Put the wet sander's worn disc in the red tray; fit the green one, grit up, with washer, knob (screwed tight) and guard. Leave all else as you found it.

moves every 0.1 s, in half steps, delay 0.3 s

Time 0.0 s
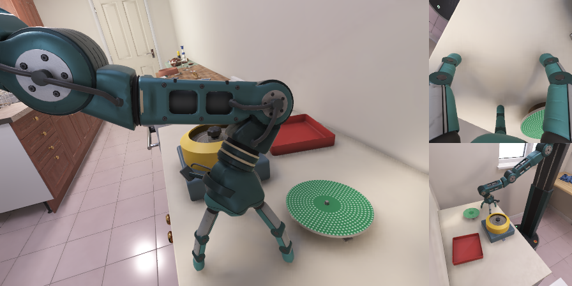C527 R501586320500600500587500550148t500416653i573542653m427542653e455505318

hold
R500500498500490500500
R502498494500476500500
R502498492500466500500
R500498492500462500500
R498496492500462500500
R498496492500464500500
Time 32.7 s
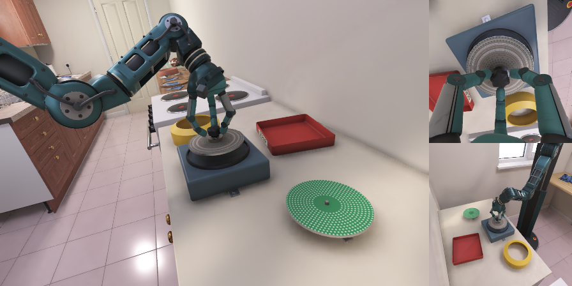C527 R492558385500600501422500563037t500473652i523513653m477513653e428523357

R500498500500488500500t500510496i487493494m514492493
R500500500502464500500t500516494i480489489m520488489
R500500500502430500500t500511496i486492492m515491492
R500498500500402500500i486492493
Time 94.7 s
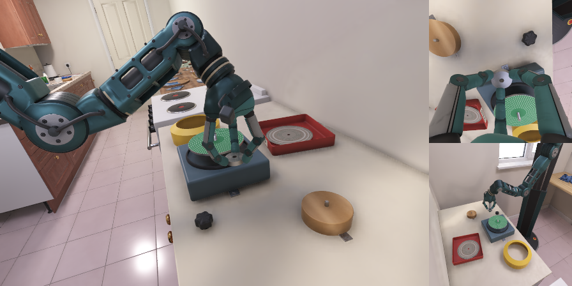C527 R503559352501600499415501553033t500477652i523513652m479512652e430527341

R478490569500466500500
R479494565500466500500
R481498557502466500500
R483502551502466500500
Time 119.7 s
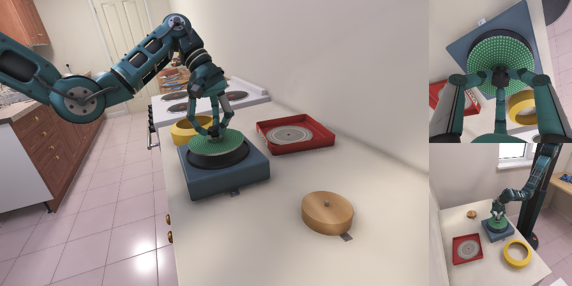C527 R492558385500600499417500556037t500474652i523513653m476514652e428523358

R500500498500434498500t500499500i499500500m504498500
R500500500500478498500t500502499i496498498m503498499
R500500500500512500500t500508497i489493495m511494495
R500500500500536502500t500510496i487493494m512493494
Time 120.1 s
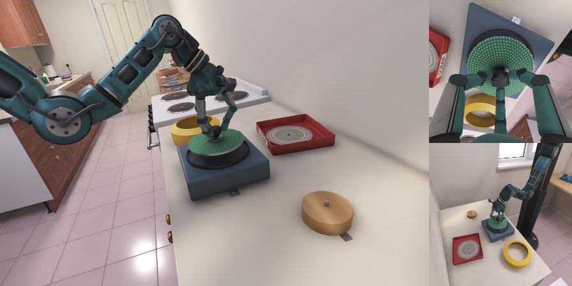C527 R492558385500600500402500479034t500475652i521512653m478513653e425528349

R500500500500568502500t500510496i486492493m514492493
R500500500500596500500t500511496i485492493
R500500500500610500500i485491493m515491493
R500500500498612500500t500512495i483490491m517490491
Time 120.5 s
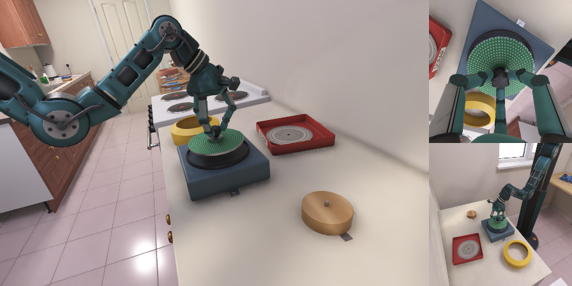C527 R492558385500600500402500481031t500476652i520512652m479512652e424528350

R500500502498612500500t500514494i481489490m519489490
R502500500498604500500t500511496i485491493m515491493
R502498500500564500500t500504499i495497498m505497498
R502498500500520500500t500499500i501500500m499500500
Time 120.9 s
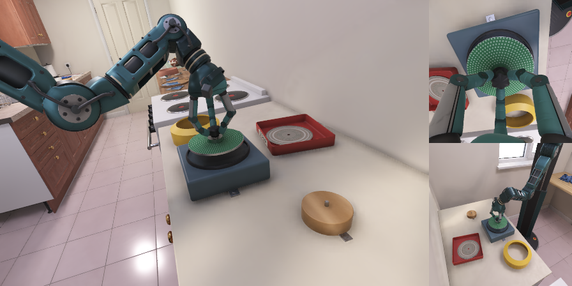C527 R492558385500600500416500555030t500477652i520511652m479512652e428523357

R502498500500488500500t500498500m499501500
R500500500500464500500t500498500i501501500m498501500
R500500500502432500500t500498500i501501500m498501500
R500502500502404500500t500497500i502501500m497502500
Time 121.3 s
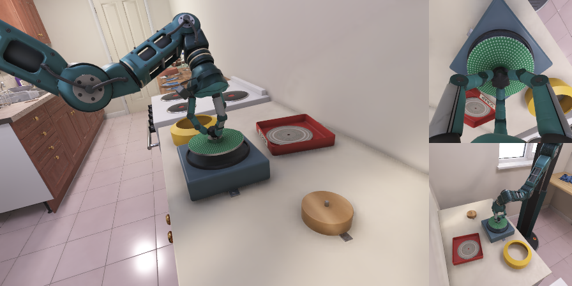C527 R492558385500600499452500588032t500476652i521512652m479512652e433517362

R500500498500392500500m498501500
R500500498500390498500t500502500i497498499m502499500
R500500500500388498500t500504500i495497499m504498500
R500500500500396500500i495497500
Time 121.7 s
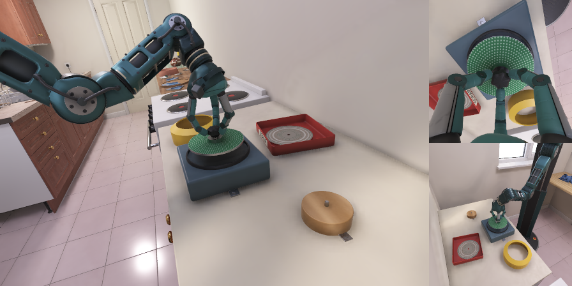C527 R492558385499600500418500557037t500473652i523513653m476514652e429523357

R500500498502436500500t500504500i501500500m504498500
Rt500501500i499499500m501499500
R500502500500512500500t500506498i491495496m509495497
R500502500500536500500t500510496i485491493m515491493
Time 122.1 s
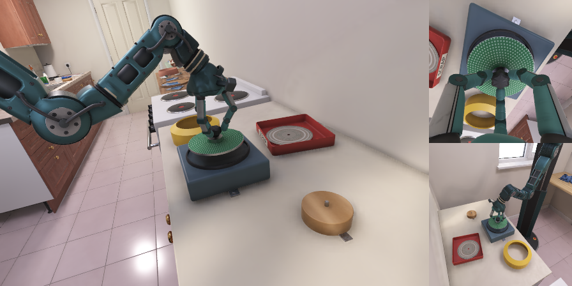C527 R492558385500600499402500479034t500475652i521512653m478513652e424528350

R498500500500568500500t500510496
R500500500498596500500t500510496m514492493
R500500500498610502500t500511495i486492493m515491492
R500500502500612500500t500512495i484491492m517490491
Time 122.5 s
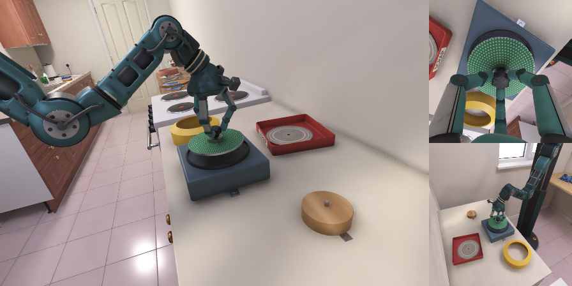C527 R493558385500600500402500481030t500477652i520512652m479512653e424528349

R500500502500612500500t500513494i482490490m519489490
R500500500500602500500t500511496i485492493m515491493
R502498500498564500500t500504499i495497498m505497498
R502498500498520500500t500499500i501500500m499500500
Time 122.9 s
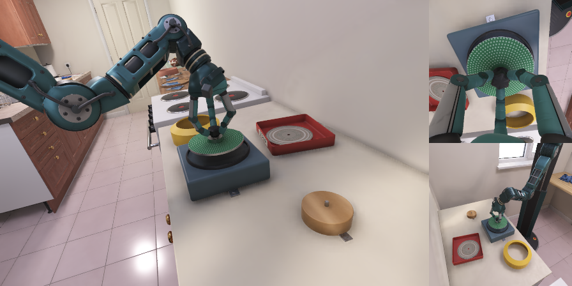C527 R492558385500600500417500555030t500477652i520511652m479512652e428523357

R502498500500488500500t500498500i501501500m499501500
R500500500502464500500t500498500i501501500m498501500
R500500500502432500500t500498500i501501500m498501500
R500502500500404500500t500496500i503502500m497502500
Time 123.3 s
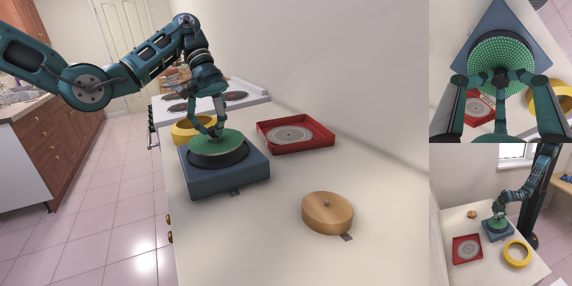C527 R492558385500600499452501588031t500477652i521512652m479512652e433517362

R500500500500392500500
R500500500500390500500t500503500i497498500m503498500
R500500498500388500500
R500500498500396498500i495497500
